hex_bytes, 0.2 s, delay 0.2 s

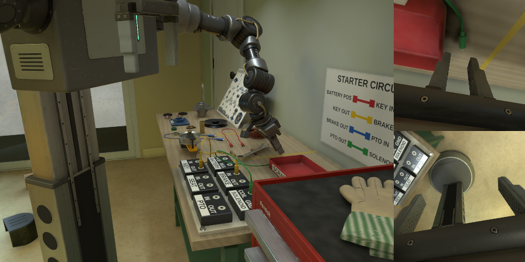R -73 34 519, 0 100 0, -43 0 -91, 110. L 286 398 1050, 50 86 8, -16 0 99, 27. Base. Camera 454, -1 29 96, 100 3 0

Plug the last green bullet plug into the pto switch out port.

80080080080080080000085080086D80E6EB7F8D4F800800800
